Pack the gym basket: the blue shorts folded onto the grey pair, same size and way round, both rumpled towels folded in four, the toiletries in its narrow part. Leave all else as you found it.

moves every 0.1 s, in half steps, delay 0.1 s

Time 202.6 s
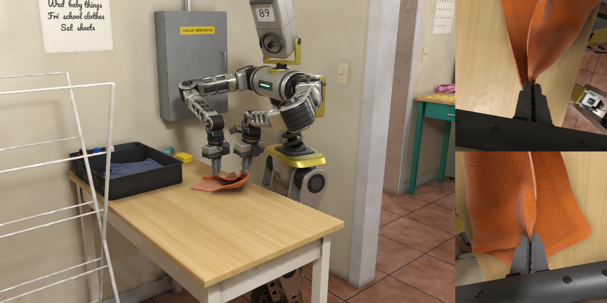C517 R488649667500600500427500432004e457573729 L516636634488598515579500561003e552567561

R490436488500504500500 L491478482493500493500
R488434486500506500500 L489464480491500493500
R486434484 L485450479491498495500
R485434481502504500500e498482498 L483444477493498495500e498458502
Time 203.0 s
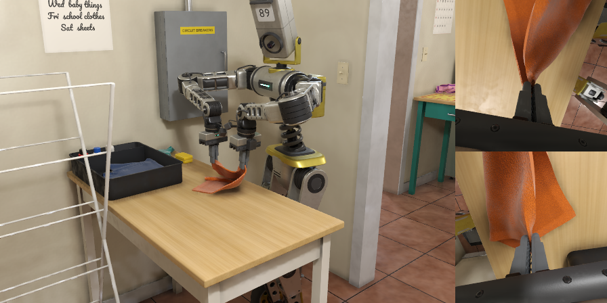C517 R485634664500600500424500435004e456565729 L514629629493599509579500561003e550563561

R485432481500506500500e501460492 L485444477493500495500e500472502
R485434481500506500500 L485444477493500495500e502466500
R485432481500506500500 L485444477493500493500e497458504
R487432482 L485444477493500493500
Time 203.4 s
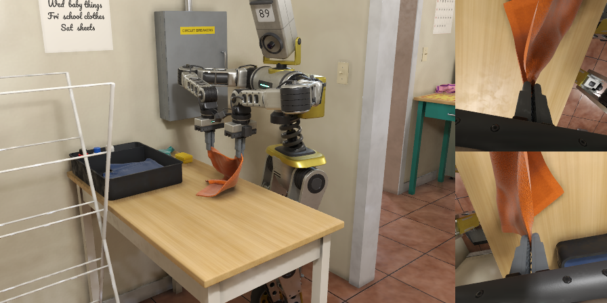C517 R482620660500600500422500437004e456556727 L510617624497600504579500561003e550555561

R485434481500504500500 L483444477493500495500
R481436477 L480442475
R476438472 L476442472
R474440470 L476442470
